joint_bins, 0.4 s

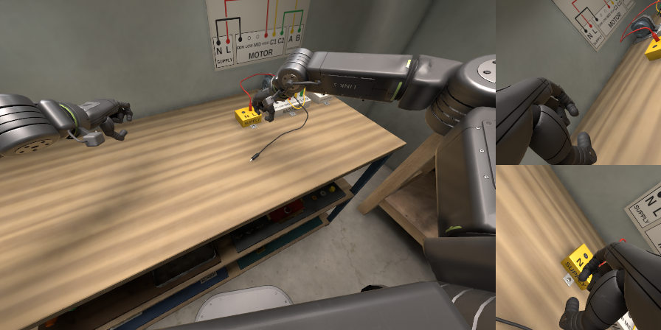R joints 107 39 -109 92 -96 49 -154, 612 -127 102, 3 -6 -100, 86 51 0, 14, tips 15 21 90, 14 58 92, 5 36 62, -8 34 56, -18 33 50. L joints 126 73 -120 126 53 -43 58, 531 239 166, 38 -10 -92, -89 24 -39, 14, tips 14 -21 90, 15 -58 92, 5 -37 63, -8 -33 55, -18 -33 50. Torso joints 586. Base. Head -8 50. Camera 130 -10 451, 63 -9 -77, -14 -99 0

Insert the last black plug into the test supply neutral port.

91 154 143 138 173 100 103 45 128 128 128 128 128 128 128 128 128 128 128 128 128 128 128 128 128 128 128 128 128 128 43 128 128 128 128 128 128 128 128 128 128 128 128 128 128 128 128 128 128 128 128 128
